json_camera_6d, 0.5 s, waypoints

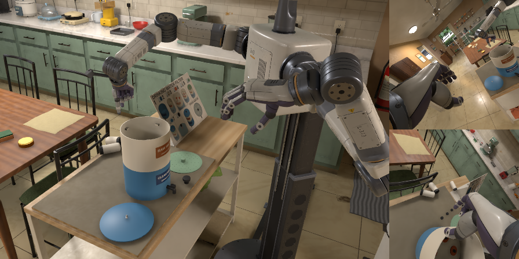R -309 -93 1413, -2 90 43, 0 -43 90, 38, tips 15 10 124, 15 83 125, 7 43 74, -10 40 66, -22 39 59. L 106 -21 746, -40 70 59, 81 57 -13, 50, tips 15 -14 125, 21 -79 125, 4 -79 125, -13 -80 121, -27 -82 110. Base. Camera 1776, 3 -87 -49
{"right": {"position": [-0.309, -0.093, 1.413], "rotation": [-1.000, -0.019, -0.011, -0.002, -0.428, 0.904], "gripper": 0.038, "thumb": [0.015, 0.010, 0.124], "index": [0.015, 0.083, 0.125], "middle": [0.007, 0.043, 0.074], "ring": [-0.010, 0.040, 0.066], "little": [-0.022, 0.039, 0.059]}, "left": {"position": [0.106, -0.021, 0.746], "rotation": [0.434, -0.428, 0.793, 0.809, 0.572, -0.134], "gripper": 0.050, "thumb": [0.015, -0.014, 0.125], "index": [0.021, -0.079, 0.125], "middle": [0.004, -0.079, 0.125], "ring": [-0.013, -0.080, 0.121], "little": [-0.027, -0.082, 0.110]}, "base": [0.000, 0.000, 0.000]}

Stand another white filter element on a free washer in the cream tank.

{"right": {"position": [-0.389, -0.167, 1.580], "rotation": [-0.964, -0.155, 0.217, 0.258, -0.336, 0.906], "gripper": 0.038, "thumb": [0.015, 0.010, 0.124], "index": [0.015, 0.084, 0.125], "middle": [0.007, 0.043, 0.074], "ring": [-0.010, 0.041, 0.065], "little": [-0.021, 0.039, 0.058]}, "left": {"position": [0.105, -0.021, 0.746], "rotation": [0.434, -0.428, 0.793, 0.809, 0.572, -0.135], "gripper": 0.050, "thumb": [0.015, -0.014, 0.125], "index": [0.021, -0.079, 0.125], "middle": [0.004, -0.079, 0.125], "ring": [-0.013, -0.080, 0.122], "little": [-0.027, -0.082, 0.110]}, "base": [0.000, 0.000, 0.000]}
